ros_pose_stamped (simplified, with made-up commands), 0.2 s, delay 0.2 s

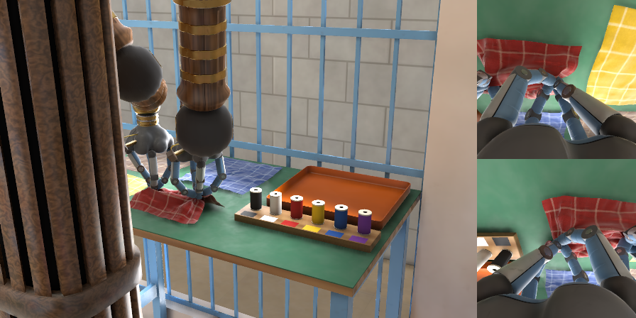R 465 72 37, 0 0 -100, 70 71 0, 0, tips 0 5 176, 15 2 169, 0 23 178, -17 1 169. L 460 230 37, 0 0 -100, -72 70 0, 0, tips 0 1 180, 15 0 168, 7 -11 174, -10 -11 182. Base. Camera -643 -750 618, 80 50 -33, 52 -85 -2
right_pose: {position: {x: 0.4650, y: 0.0721, z: 0.0367}, orientation: {x: -0.378, y: -0.926, z: -0.001, w: 0.000}}
right_gripper: {position: 0.0000}
right_thumb: {thumb_x: 0.0000, thumb_y: 0.0054, thumb_z: 0.1763}
right_index: {index_x: 0.0152, index_y: 0.0016, index_z: 0.1686}
right_middle: {middle_x: -0.0005, middle_y: 0.0233, middle_z: 0.1777}
right_ring: {ring_x: -0.0170, ring_y: 0.0010, ring_z: 0.1687}
left_pose: {position: {x: 0.4605, y: 0.2301, z: 0.0369}, orientation: {x: -0.388, y: 0.922, z: -0.001, w: 0.002}}
left_gripper: {position: 0.0000}
left_thumb: {thumb_x: 0.0000, thumb_y: 0.0011, thumb_z: 0.1797}
left_index: {index_x: 0.0153, index_y: -0.0003, index_z: 0.1684}
left_middle: {middle_x: 0.0068, middle_y: -0.0108, middle_z: 0.1742}
left_ring: {ring_x: -0.0096, ring_y: -0.0109, ring_z: 0.1823}
base: {forward: 0.0000, left: 0.0000, turn_left: 0.000}

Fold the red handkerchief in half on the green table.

right_pose: {position: {x: 0.4661, y: 0.0717, z: 0.0645}, orientation: {x: -0.378, y: -0.926, z: 0.000, w: 0.001}}
right_thumb: {thumb_x: 0.0000, thumb_y: 0.0250, thumb_z: 0.1627}
right_index: {index_x: 0.0054, index_y: 0.0003, index_z: 0.1631}
right_middle: {middle_x: -0.0005, middle_y: -0.0086, middle_z: 0.1570}
right_ring: {ring_x: -0.0079, ring_y: 0.0002, ring_z: 0.1642}
left_pose: {position: {x: 0.4608, y: 0.2309, z: 0.0646}, orientation: {x: -0.389, y: 0.921, z: -0.001, w: 0.001}}
left_gripper: {position: 0.0003}
left_thumb: {thumb_x: 0.0000, thumb_y: -0.0260, thumb_z: 0.1616}
left_index: {index_x: 0.0081, index_y: -0.0001, index_z: 0.1638}
left_middle: {middle_x: -0.0004, middle_y: 0.0137, middle_z: 0.1562}
left_ring: {ring_x: 0.0342, ring_y: 0.0001, ring_z: 0.1503}
